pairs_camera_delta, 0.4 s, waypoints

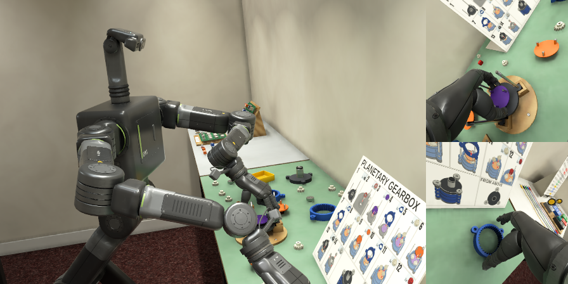R 165 354 919, 12 96 25, 74 8 -67, 96, tips 15 -12 123, 24 106 124, 6 106 125, -10 41 66, -21 39 60. L 141 229 1354, 13 95 27, -89 0 45, 54, tips 15 -11 124, 23 -80 126, 6 -80 125, -10 -41 61, -21 -40 56. Base. Camera 628, -12 -96 -24

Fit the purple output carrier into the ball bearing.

R: position x=+0 y=+0 z=+0 thumb thumb_x=+1 thumb_y=+1 thumb_z=+1 index index_x=+0 index_y=+0 index_z=+0 middle middle_x=+0 middle_y=+0 middle_z=+0 ring ring_x=+0 ring_y=+0 ring_z=-1 little little_x=+0 little_y=+0 little_z=+0 | L: position x=+0 y=+3 z=+0 grip=-15 thumb thumb_x=+0 thumb_y=-5 thumb_z=+0 index index_x=+0 index_y=+2 index_z=+0 middle middle_x=+0 middle_y=+3 middle_z=+0 ring ring_x=+0 ring_y=+0 ring_z=+0 little little_x=+0 little_y=+0 little_z=+0 | base forward=+0 left=+0 turn_left=+0.0
